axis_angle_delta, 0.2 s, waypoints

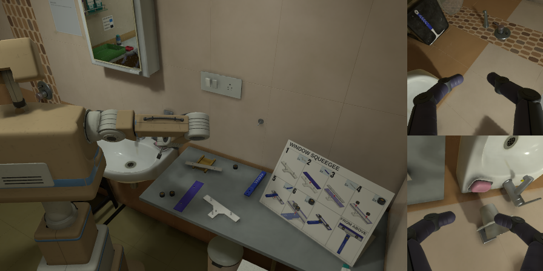R 384 -413 145, 76 9 -65, 21 90 37, 54, tips 0 -36 134, 0 35 134. L 451 287 271, 86 9 -51, 42 46 78, 35, tips 0 26 146, 0 -25 146. Base. Camera -891 -565 1076, 82 -3 -57, -4 -100 -1

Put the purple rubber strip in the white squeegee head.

right position: -0.4 -0.2 -0.2; rotation: 0.05 0.99 -0.14 1.8; gripper: 5.3; thumb: 0.0 0.0 0.0; index: 0.0 0.0 0.0
left position: 0.1 0.0 0.0; rotation: 0.93 0.37 0.05 0.1; gripper: 3.5; thumb: 0.0 0.0 0.0; index: 0.0 0.0 0.0
base: 0.0 0.0 0.0
